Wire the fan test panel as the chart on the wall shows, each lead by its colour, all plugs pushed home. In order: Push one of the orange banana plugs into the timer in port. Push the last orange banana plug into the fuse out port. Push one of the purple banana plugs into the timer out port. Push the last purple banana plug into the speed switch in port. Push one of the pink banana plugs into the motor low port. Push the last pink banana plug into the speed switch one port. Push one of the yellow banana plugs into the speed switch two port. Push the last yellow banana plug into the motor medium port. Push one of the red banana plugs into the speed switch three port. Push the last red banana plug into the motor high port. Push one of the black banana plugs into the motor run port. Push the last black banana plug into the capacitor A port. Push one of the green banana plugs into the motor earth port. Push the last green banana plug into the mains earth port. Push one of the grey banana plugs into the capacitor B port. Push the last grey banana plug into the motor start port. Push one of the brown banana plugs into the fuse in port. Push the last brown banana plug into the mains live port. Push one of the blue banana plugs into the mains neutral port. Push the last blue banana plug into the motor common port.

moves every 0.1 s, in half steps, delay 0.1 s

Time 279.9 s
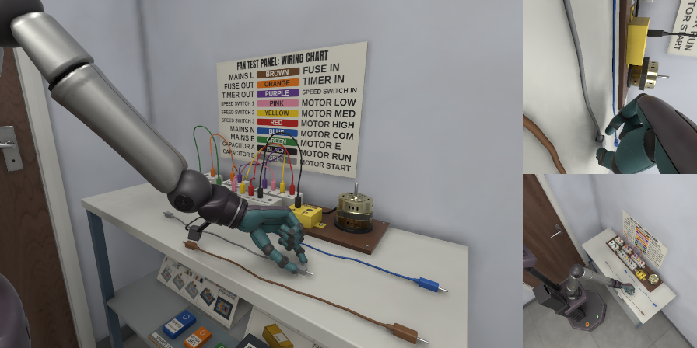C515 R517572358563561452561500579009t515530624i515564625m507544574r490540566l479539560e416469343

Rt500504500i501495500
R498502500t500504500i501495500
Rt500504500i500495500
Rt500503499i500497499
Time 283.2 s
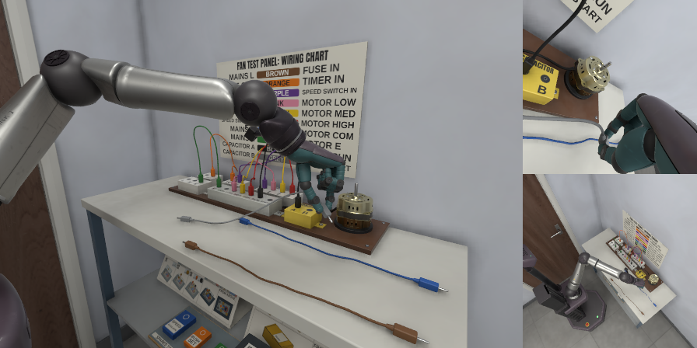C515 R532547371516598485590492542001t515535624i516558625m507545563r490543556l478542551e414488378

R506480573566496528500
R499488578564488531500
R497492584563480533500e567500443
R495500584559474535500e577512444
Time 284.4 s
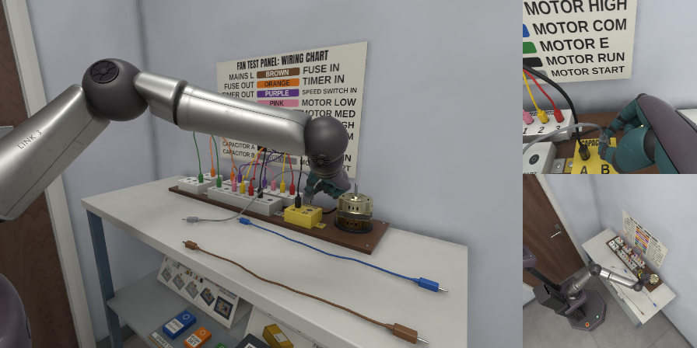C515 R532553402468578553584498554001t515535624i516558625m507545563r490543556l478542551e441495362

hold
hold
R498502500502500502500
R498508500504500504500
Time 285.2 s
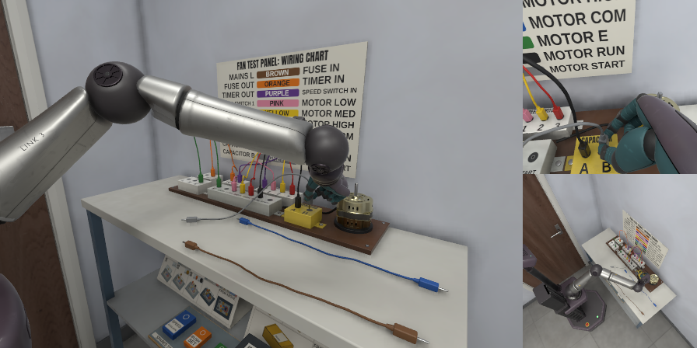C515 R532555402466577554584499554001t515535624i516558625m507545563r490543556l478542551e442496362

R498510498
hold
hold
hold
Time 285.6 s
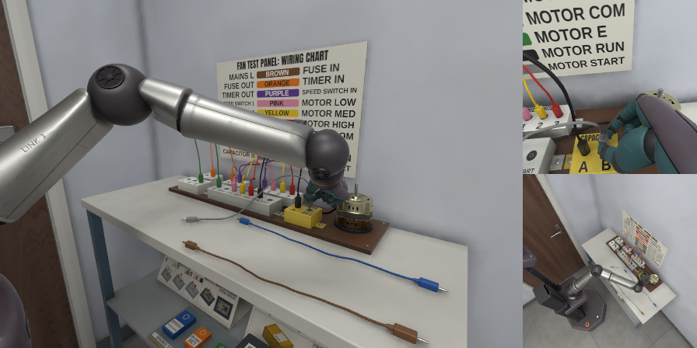C515 R532557402466576555584499554001t516535624i516558625m507545563r490543556l478542551e443496362

R498508500t502514495i502485494r500500501
R498510500t503523491i504476489m500499501
R498510498t504528487i506472485
R498508498t504529487i506472486m499500500
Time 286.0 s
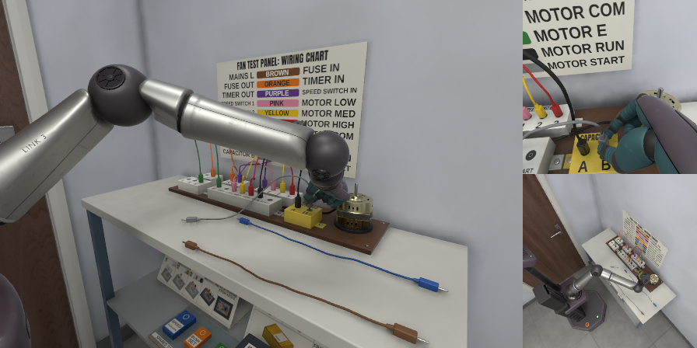C515 R532558402466576555584499554000t516536624i516557625m507545564r490543556l478542551e443497362

Rt503529487m500501499r500500499
Ri506472486
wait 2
R496510498
R496514498
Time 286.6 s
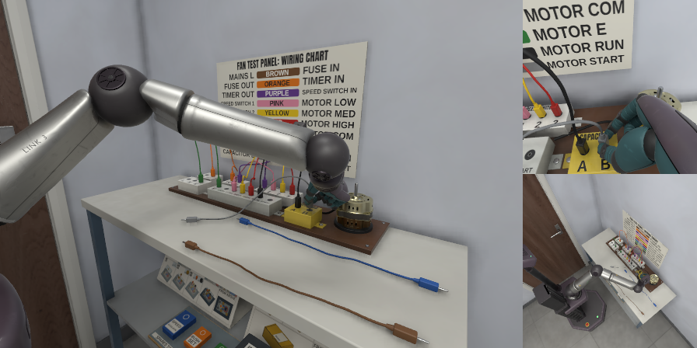C515 R532558402466576555584499554000t516536624i516557625m507546563r490543556l478542551e443497362

R496520498
R496522498
R494526498
R494528499
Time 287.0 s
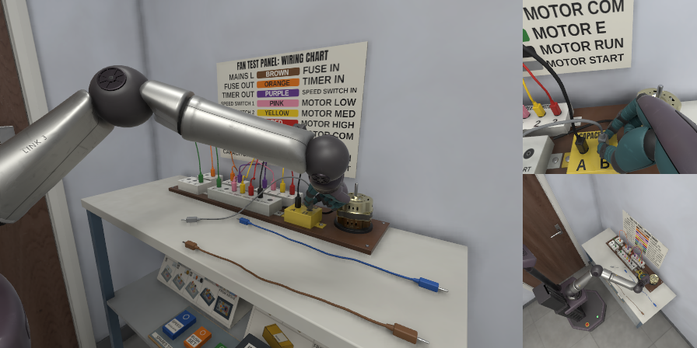C515 R532559402466576555584498554000t517536624i516557625m507546563r490543556l478542551e444497362

hold
hold
hold
R496508500t500515494i502485494
R498498500t499500500i500499500
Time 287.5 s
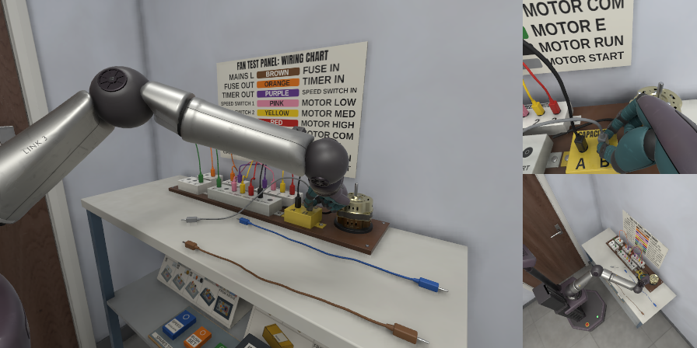C515 R532560402466576555584498554000t518536624i516557625m507546563r490543556l478542551e444497363

R500494498t500498500i500502500
R500490496t500496500i500504500
R501476486t499494500i499507500m500500502r500499502l500499501
R502458476t498494500i499507500m500498507r500497503l500500503
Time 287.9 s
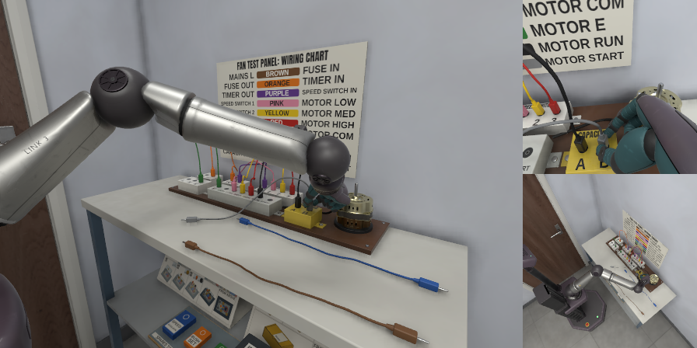C515 R532559402465576554584500554006t517532624i516560625m507546563r490543556l478542551e444497363

R501440462t498496500i499504500m500499504r500498506l500499503
R496430451t499499500m499499506r500499504l501498506
R479432442m499500505
R459440436m500500505r500500502l500500503
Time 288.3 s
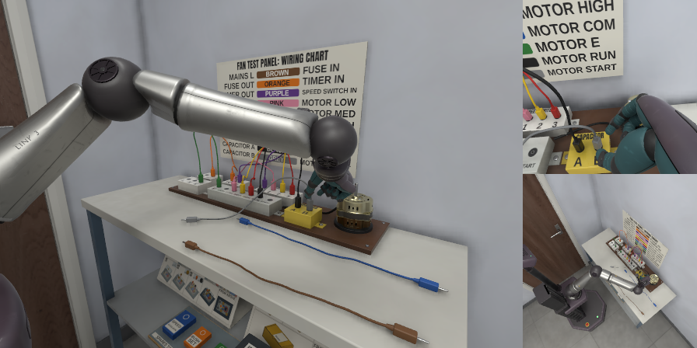C515 R533551397466576554584499554012t516528624i515566625m507544569r490540561l478540555e443494360

R437454436m500500502r500500502l500500502
R425468439m500500502r500500502
R422476445r500500502
R428482452r500500502
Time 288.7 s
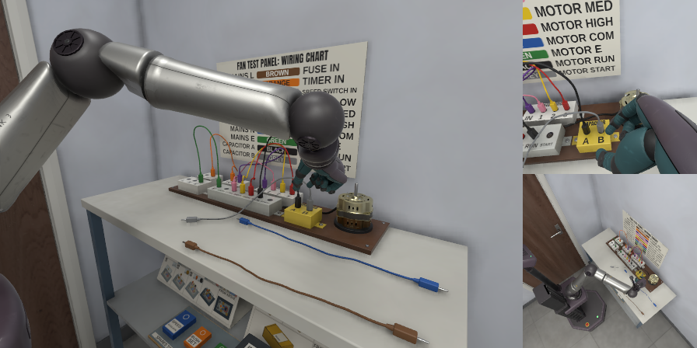C515 R522542385466576555584499554012t516528624i515566625m506543574r490540564l478540559e435485356

R449488466r500500502
Rt499500500
hold
hold
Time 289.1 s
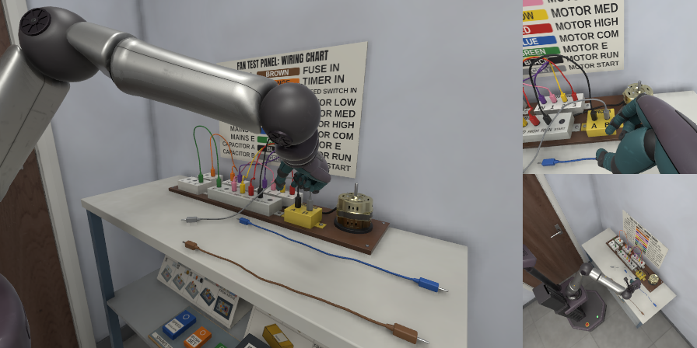C515 R515540380466576555584499554012t515528624i515566625m506543574r490540566l478539559e428479354

R498498498
hold
R498498500
R498496504502500496500
R499492514504500494500
R498488526507500491500
R497482538511500485500
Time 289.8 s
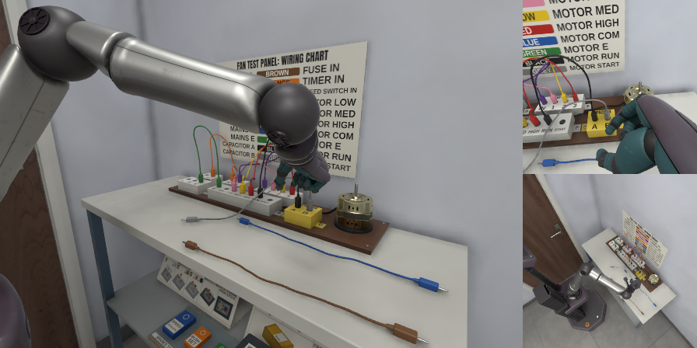C515 R515540381467576555584498554012t515528624i515566625m506543574r490540566l478539559e428479354

R494478550514502481500
R491472559518504477500
R488468567520506476500
R484464573522510474500e453480506
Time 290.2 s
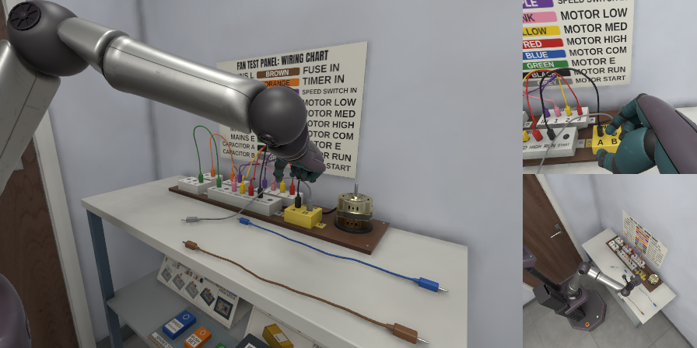C515 R514537389474575561584486553012t515528624i515566625m506543574r490540566l478539559e424477354

R479462577524514474500
R473464578524516476500
R467468578522520478500
R462478575518524481500
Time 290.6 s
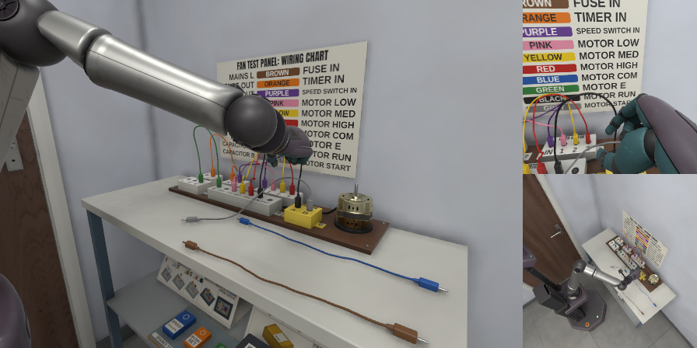C515 R512530402490569572583466544012t515528624i515566625m506543574r490540566l478539559e415473354

R460490571511526489500e440474479
R460502567501526494500e448476474
R461510563492524499500e458480470
R463512563484522503500e466484473
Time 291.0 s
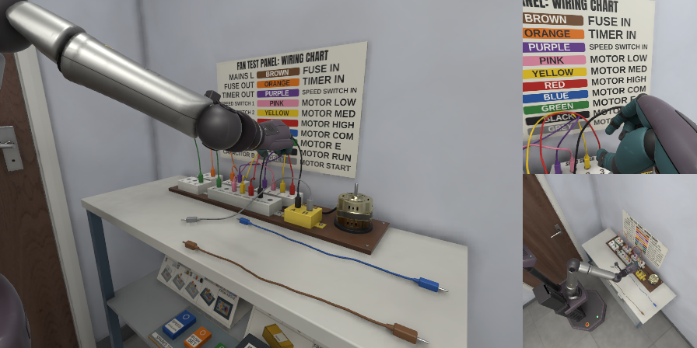C515 R506528415506563577585457529012t515528624i515566625m506543574r490540566l478539559e405469351

R463510561480520504500e472486476
R461506559476518502500e476488476
R455500554474518502500e478488476
R448494550474520500500e478490474
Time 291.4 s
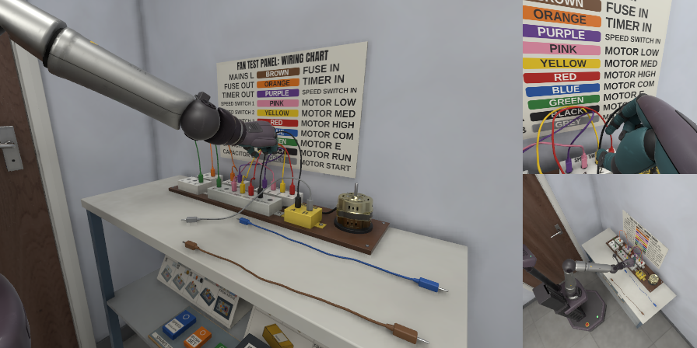C515 R500530425514571569589461523012t515528624i515566625m506543574r490540566l478539559e400466347

R442490541472522500500e480490474
R445494528468522501500e486492477
R465504505462526503500e501496486
R496530474455528512500e524504498
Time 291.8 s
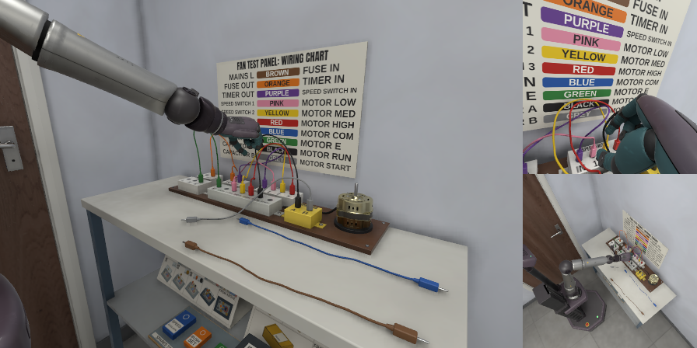C515 R492530432521581554592464518012t515528624i515566625m506543574r490540566l478539559e396464343

R522558448452526526500e547510508
R530578434452518540500
R518582435457506553500
R497580444465494559500
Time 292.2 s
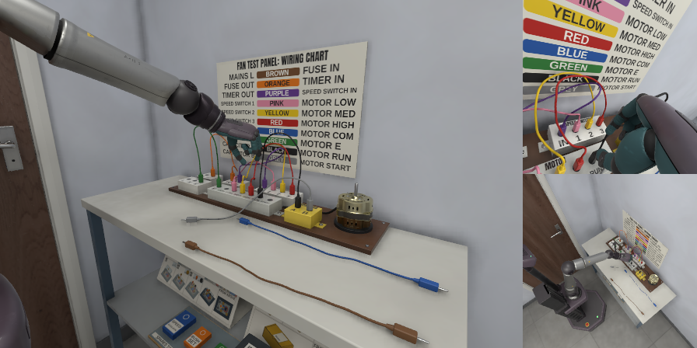C515 R493538425517595528597479512012t515528624i515566625m506543574r490540566l478539559e402465343

R476568456475480564500
R459554468484468567500
R448534480494458566500
R443514487505450565500
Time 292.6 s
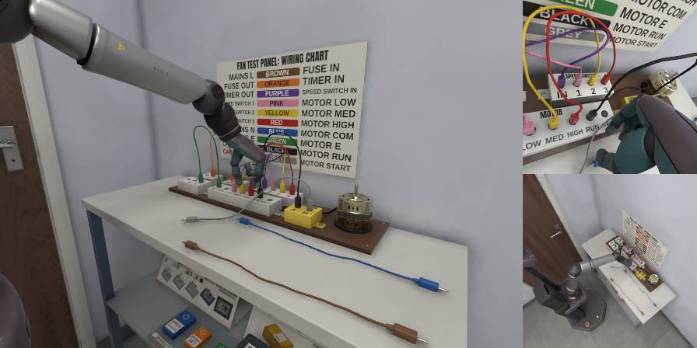C515 R489551417481598510597517520012t515528624i515566625m506543574r490540566l478539559e414468343

R440492493515444559500
R444474495526440554500
R446460497534438545500
R448458496539436535500
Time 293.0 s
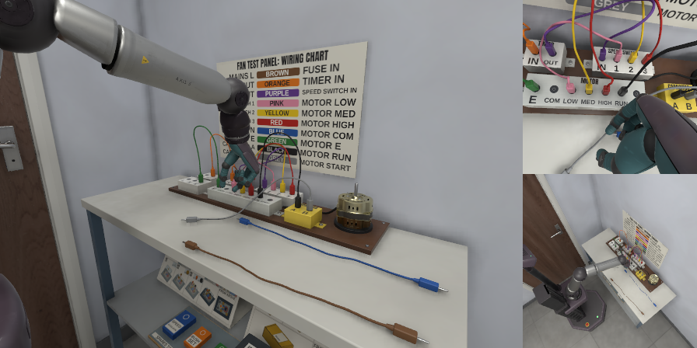C515 R478551415446584503574546548012t515528624i515566625m506543574r490540566l478539559e425472338

R450460496542436528500
R452466494541438519500
R454474492539442515500e530518482
R456480492537446509500e523514490
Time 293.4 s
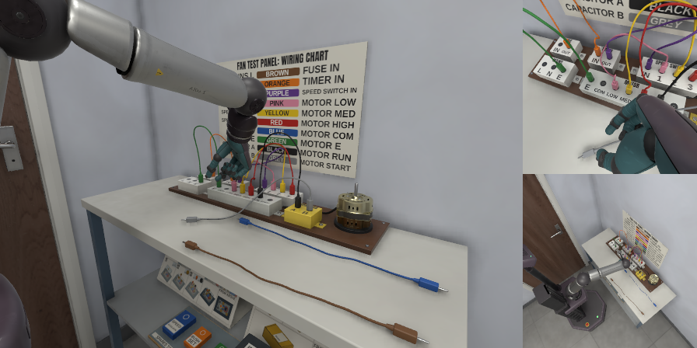C515 R469544414431573497541542581012t515528624i515566625m506543574r490540566l478539559e433475332

R458484492536450507500e521512494
R462486493534454505500e519512494
R468488493532460503500e519512494
R472488494530464503500e515512493
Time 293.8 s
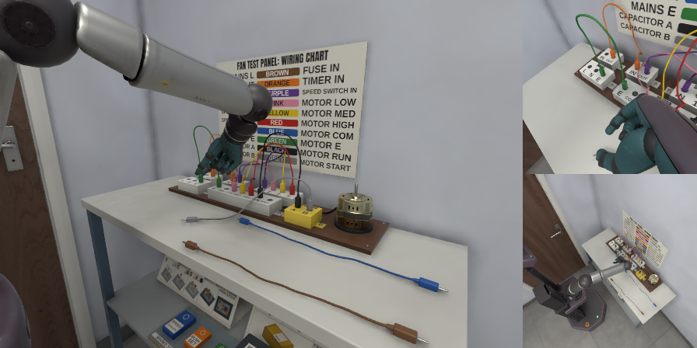C515 R462541413430571491512525596012t515528624i515566625m506543574r490540566l478539559e436477330

R474488494528470502500e512510495
R480490494524476502500e510508495
R484492495520480502500e510506497
R488494497516486501500
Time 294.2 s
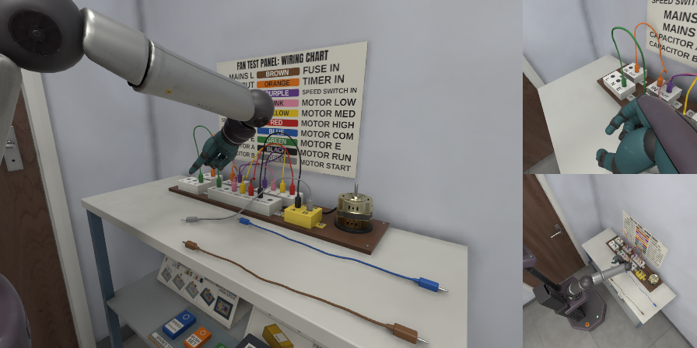C515 R458539412431571489493508599012t515528624i515566625m506543574r490540566l478539559e438479329

R490494497512490501500
hold
hold
R498498498502498500500
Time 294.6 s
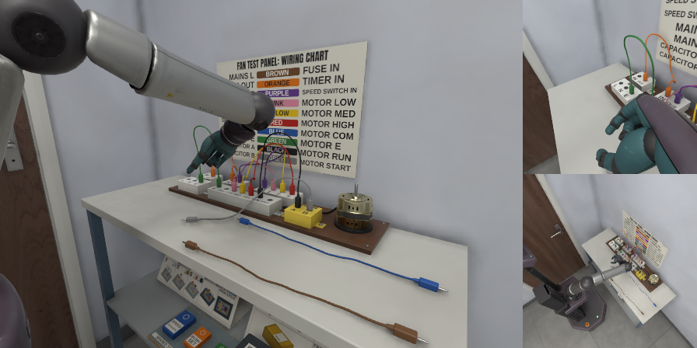C515 R456538412431572490486500599012t515528624i515566625m506543574r490540566l478539559e439479329

hold
hold
R498500500
hold
R498520500
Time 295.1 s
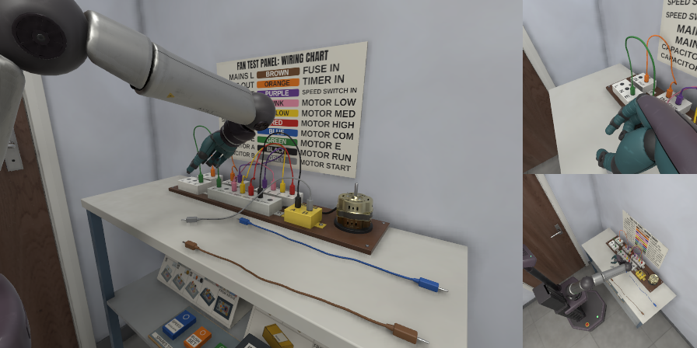C515 R456538411431572490486500599012t515528624i515566625m506543574r490540566l478539559e439480328

R498542498
R498564498
R498574498
R498578498
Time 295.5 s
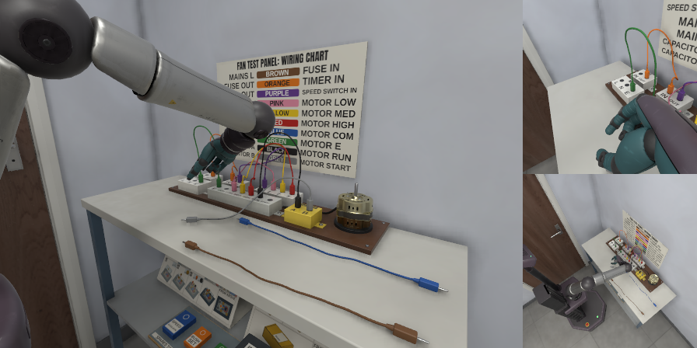C515 R456542412431572490486500599012t515528624i515566625m506543574r490540566l478539559e441481329

R498580500
R498580500
R498580500
R498570498
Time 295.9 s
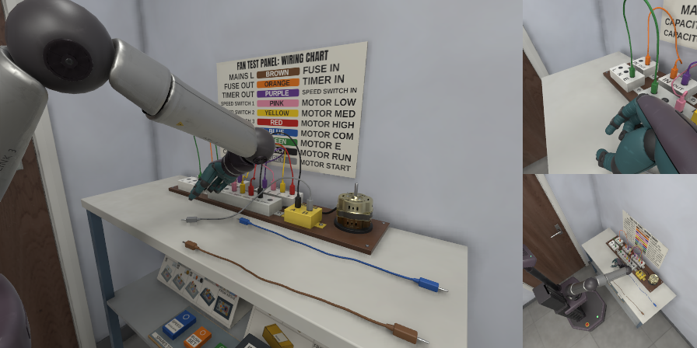C515 R456558412431572490485500599012t515528624i515566625m506543574r490540566l478539559e446485330

R498560498
R498544498
R500532498
R500520498
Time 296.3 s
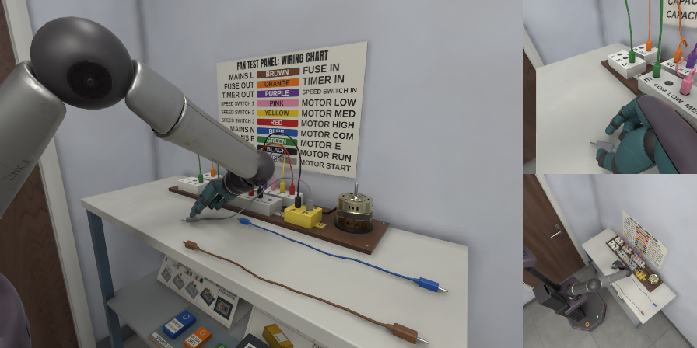C515 R456569412431572490485500599012t515528624i515566625m506543574r490540566l478539559e450489331

hold
R498502500
hold
R498498500498500500500
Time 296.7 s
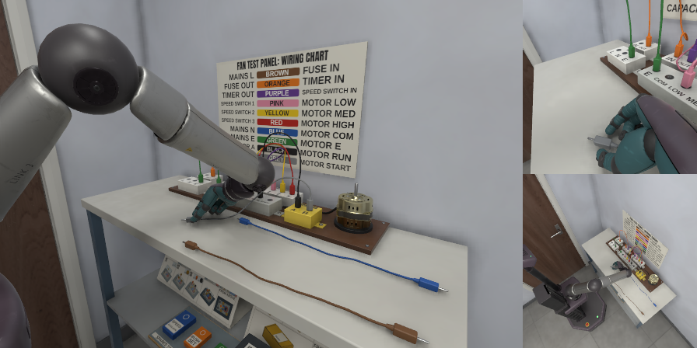C515 R456571412431572490486500599012t515528624i515566625m506543574r490540566l478539559e451491331

hold
hold
hold
R498504500500502498500t500504500i500495500
R498508502502504498500
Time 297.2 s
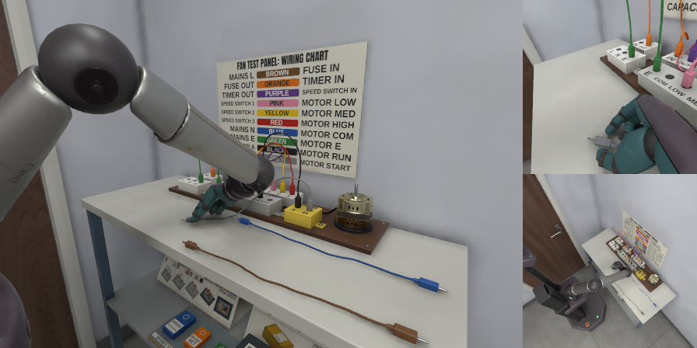C515 R456571412431572490486501599012t515528624i515566625m506543574r490540566l478539559e451491332

R498508502t500504500
Rt500504500i500495500
R498502500
Rt500504500i501495500
